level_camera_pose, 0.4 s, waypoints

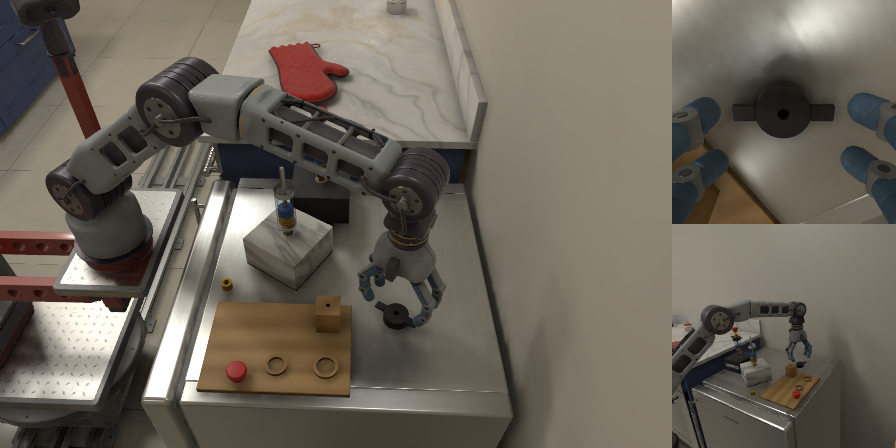R 105 688 516, 0 100 0, 84 0 -54, 75, tips 18 -45 146, 18 46 147, -18 45 147, -18 -45 147. Base. Camera 746, 0 70 71, 100 0 0
R526672379500600500584500446075t500500500i500500500m500500500r500500500 B500500500

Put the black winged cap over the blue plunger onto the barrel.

R526681379501600500584499446044t500517500i500483500m500483500r500516500
